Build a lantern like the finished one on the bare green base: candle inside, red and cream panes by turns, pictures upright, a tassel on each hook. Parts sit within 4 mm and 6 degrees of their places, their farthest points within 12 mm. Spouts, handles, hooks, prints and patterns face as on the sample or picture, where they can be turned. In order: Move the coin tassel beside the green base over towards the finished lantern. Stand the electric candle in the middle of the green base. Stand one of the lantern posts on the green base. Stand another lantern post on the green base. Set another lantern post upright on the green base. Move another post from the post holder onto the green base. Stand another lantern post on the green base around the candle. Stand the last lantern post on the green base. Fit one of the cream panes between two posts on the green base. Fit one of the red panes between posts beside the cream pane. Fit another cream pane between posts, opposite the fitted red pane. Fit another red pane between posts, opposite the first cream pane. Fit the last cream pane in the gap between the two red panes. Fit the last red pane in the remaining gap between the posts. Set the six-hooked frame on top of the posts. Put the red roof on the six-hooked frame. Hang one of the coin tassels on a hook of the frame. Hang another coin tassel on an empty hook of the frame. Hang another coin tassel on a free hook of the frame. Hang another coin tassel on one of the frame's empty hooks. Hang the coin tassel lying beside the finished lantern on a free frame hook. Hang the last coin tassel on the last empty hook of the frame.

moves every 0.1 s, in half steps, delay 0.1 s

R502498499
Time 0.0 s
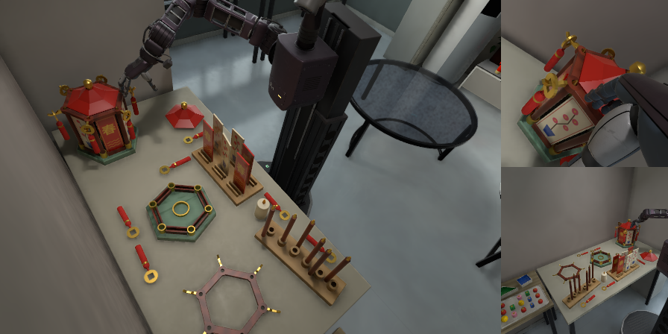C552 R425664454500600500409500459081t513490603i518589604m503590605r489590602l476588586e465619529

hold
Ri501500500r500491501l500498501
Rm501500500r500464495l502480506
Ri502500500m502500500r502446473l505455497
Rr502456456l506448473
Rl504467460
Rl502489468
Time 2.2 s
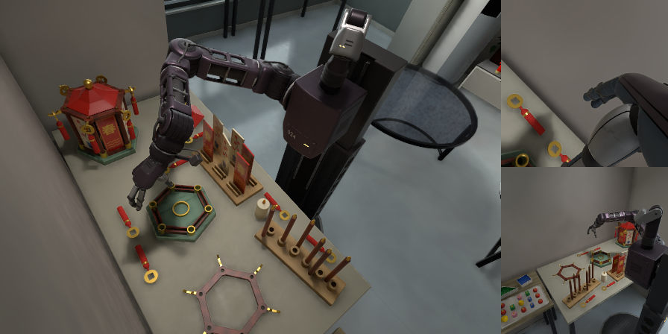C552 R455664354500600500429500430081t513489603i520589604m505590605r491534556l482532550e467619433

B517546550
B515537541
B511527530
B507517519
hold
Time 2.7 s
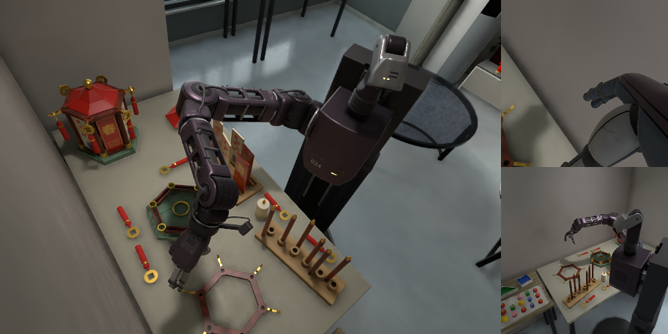C552 R487664306500600500444500417081t513489603i520589604m505590605r491534556l482532550e480619392

hold
hold
hold
hold
hold
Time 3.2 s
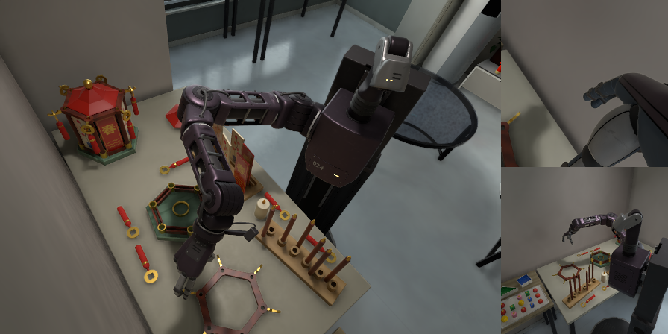C552 R488664305500600500445500416081t513489603i520589604m505590605r491534556l482532550e481619389

hold
hold
hold
R493504504499500498500
R473514513499504496500
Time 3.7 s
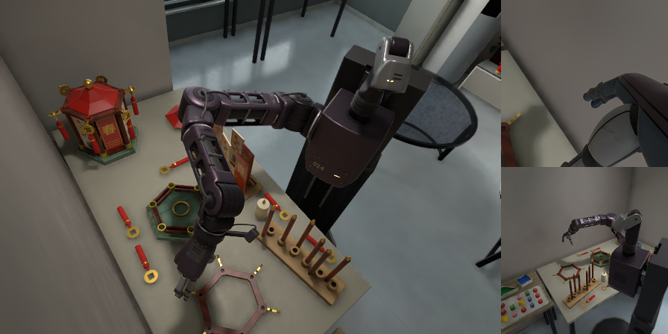C552 R489664304500600500445500416081t513489603i520589604m505590605r491534556l482532550e482619389

R441530530497508492500e473542542
R409546551495510489500e464560565
R381562578495514489500e462572591
R363572604494520492500e468572611
R355578631498524497500e478570625
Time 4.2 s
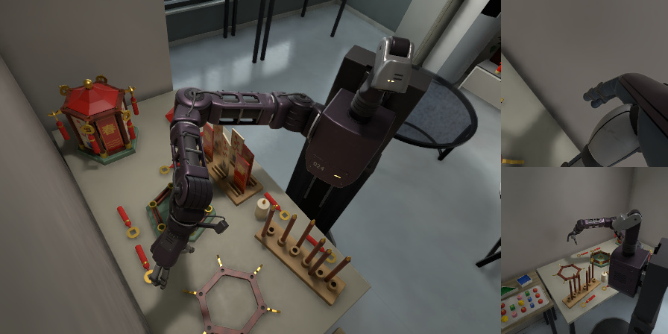C552 R475671311506600497441502419081t513489603i520589604m505590605r491534556l482532550e475630401

R357574654501526502500e492556631
R368568669504526507500
R386552668506522508500
R411536651507520510500
R436524623507516510500
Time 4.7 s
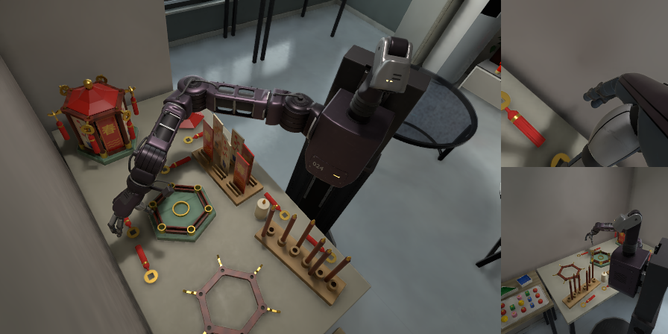C552 R440689347506600496426502433081t513489603i520589604m505590605r491534556l482532550e474642432

R463512578507510507500
R483504536505504504500
R497500507
hold
hold
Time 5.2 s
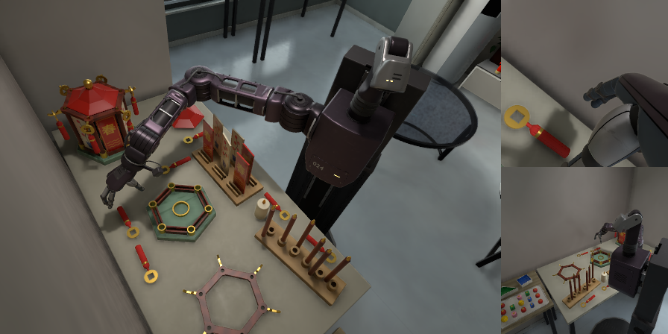C552 R428694369500600500420500440081t513489603i520589604m505590605r491534556l482532550e477643443

hold
hold
hold
R503496498
hold
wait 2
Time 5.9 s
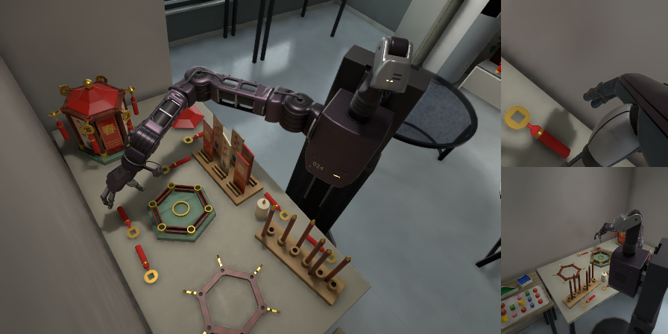C552 R428693369500600500420500440081t513489603i520589604m505590605r491534556l482532550e477643443

R501508497t500509501i500488501m500491500
R496520493t500512501i500485501m500488500
R488540489t500513501i500487500m500488500
R480558485t500512500i500489500m500488500
R481568486t500512500i500488500m500488500
R487568487499500503500t500512500i500488500m500488500
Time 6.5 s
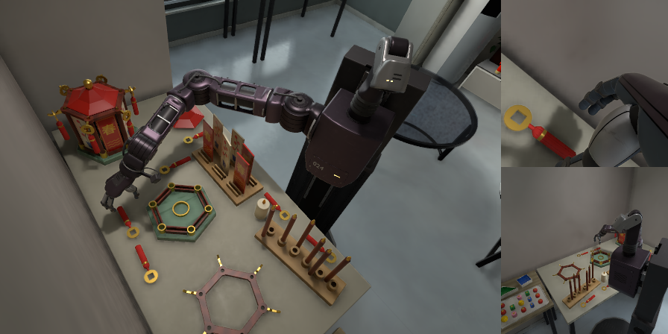C552 R426701367501600500420501440058t513504605i520573605m505576605r491534556l482532550e476645440

R493552493t500511500i500495500m500489500
R499534498t500503500i500496500m500495500
R503514501t500503500m500496500
R503504501t500503499i500497499m500498499
Rt501515497i499492499m500492498r500500498l500501498
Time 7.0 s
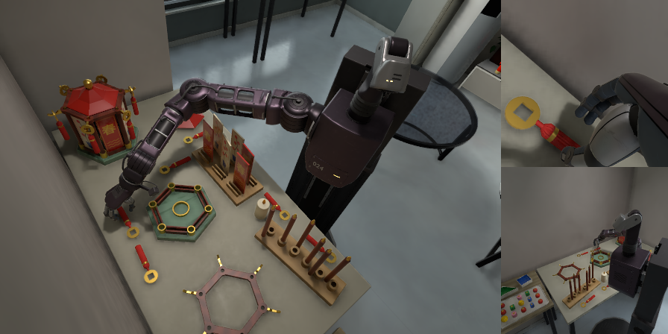C552 R423712366500600500420500440033t513516605i520561605m505562605r491534556l482532550e475648435

Rt500505499i500497499m500497499r500500499l500501500
Rt500498501i500502501m500501501
R502502499r500500501
R502512499
R501522502
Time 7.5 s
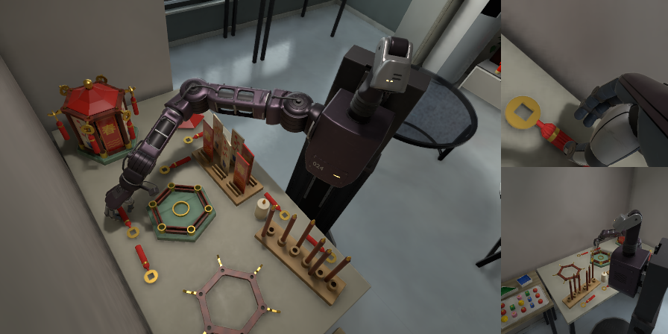C552 R423713366499600500420499440025t513521604i520558605m505559605r491534555l482533550e475648435

R501532502502500499500
R502534499
R502530499
R503520501t500507500i500494500m500495500
hold
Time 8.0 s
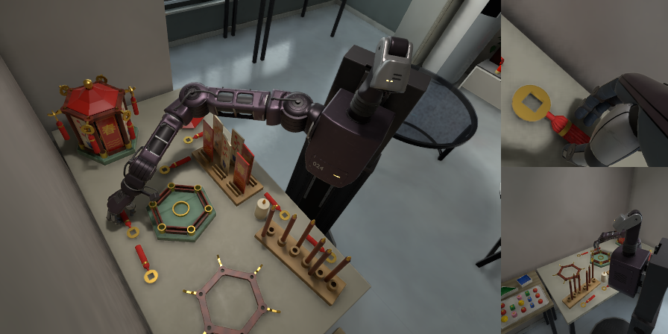C552 R423720366500600500420500440029t513518605i520560606m505560605r491534556l482533550e475651433

R503502501t500507500i500493500m500494500
Rt500506500i500493500m500494500
R502494499t500505500i500493500m500494500
R502482499t500500499i500498499m500494499
R502474499t500506498i500497499m500498499
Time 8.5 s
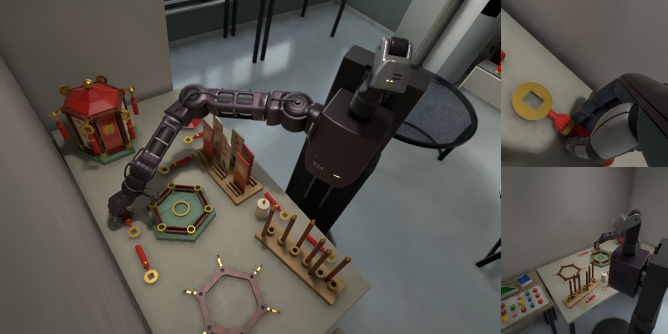C552 R423721366500600501420500440014t513526605i520552606m505553606r491534556l482533550e475651433

R503470501t501512496i499496498m500498498r500500498l501500498
R503476501t501513496
Rt501511497i499494498m500496498r500500497
Rl501500498
Rt501509498r500500498
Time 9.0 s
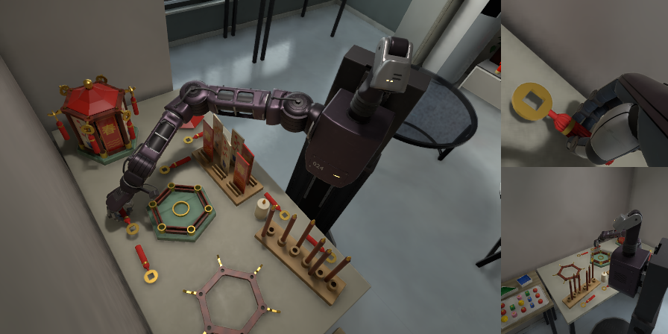C552 R423716366500600500420500440013t513527604i520552606m505553605r492534554l482533548e475650434

Rr500500498l500500498
R501498502
R497498509r500500498l500500498
R488498522500496500500
R477498542500492500500t502510497r500500498l500501498
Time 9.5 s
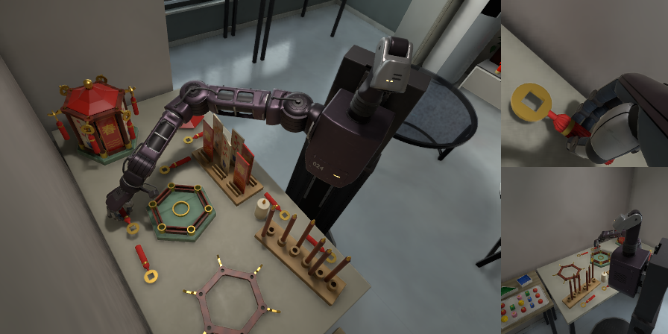C552 R423716366500600500420500440013t513527605i520551606m506552605r492533551l482533546e475650434

R466498561498490501500
R458498574498488501500
R456498578500486500500r500501499l500501499
R456498575500486500500
R460498570500488500500
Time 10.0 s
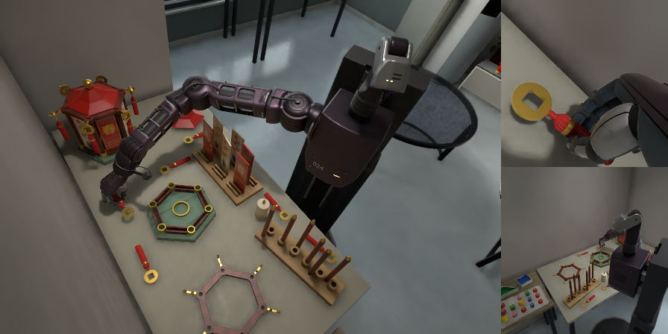C552 R415716379500600500425500434012t513527605i520551606m506552605r492533549l482534544e476649440

R469502557500490500500
R480508538500492500500r500501499
R491516518
R498518508501498502500
R502520503
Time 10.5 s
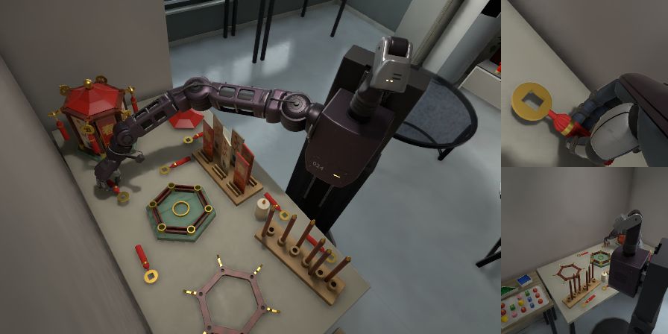C552 R407718394501600499431500428012t513527605i520551606m506552605r492535548l482535543e477651441

R503516501
R502510499
hold
hold
hold
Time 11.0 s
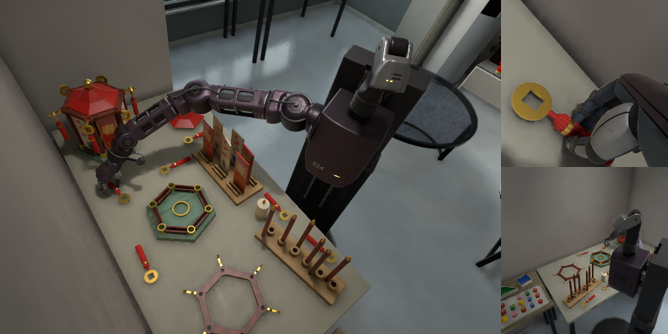C552 R406721394500600500431500428012t513527605i520551606m506552605r492535547l482535543e477653440

Rt501505499i500497499m500498499
Rt500501500i500499500m500499500
Rt500498500i500502500m500502500
Rt500496500i500504500m500504500
Rt500492499i500510499m500509499r500500501l500500501
Ri500508500m500507500l501498503
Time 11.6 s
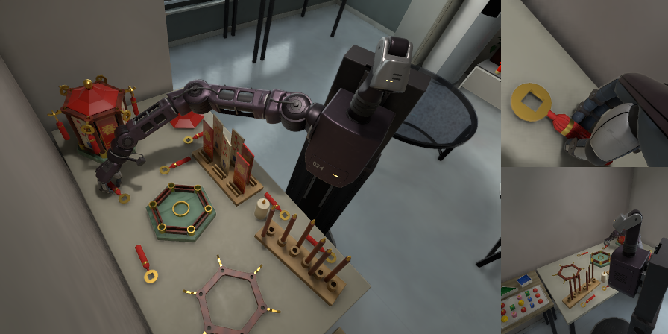C552 R406721394500600500431500428017t513524605i520553606m506554605r492535547l482535543e477653440

Rt500496500m500504500r500499505l500499503
Ri500501500r500499504l500498504
R503494498l500499503
R503486498r500500502l501499503
R503472501
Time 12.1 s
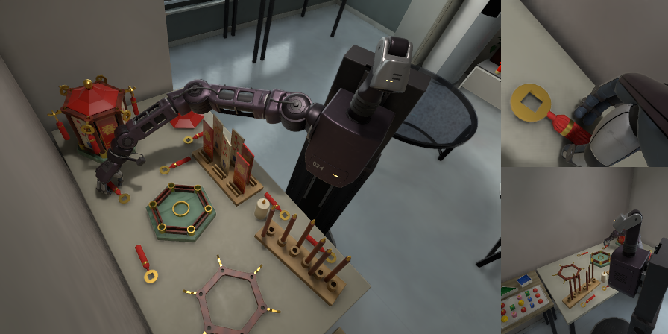C552 R407721394500600500431500428030t513518605i520561605m506561605r492534552l482533548e477652440

R503456501r500500502
R503452501l500500501
R503460498r500500502
R503476498
hold
